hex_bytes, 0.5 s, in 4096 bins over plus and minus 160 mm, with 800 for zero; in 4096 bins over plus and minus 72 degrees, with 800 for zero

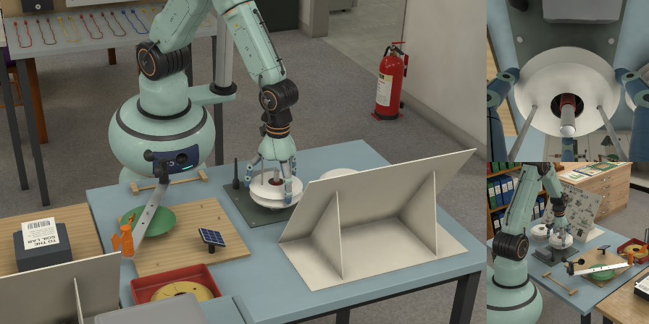R 84 901 1476, 0 100 0, 99 0 -15, 131, tips 0 -74 147, 63 36 147, -64 36 147. Base. Camera 979, 0 49 87, 100 0 0

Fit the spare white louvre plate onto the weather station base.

80080182A8008008001598007C17F985E8427F27B18267EB800800800
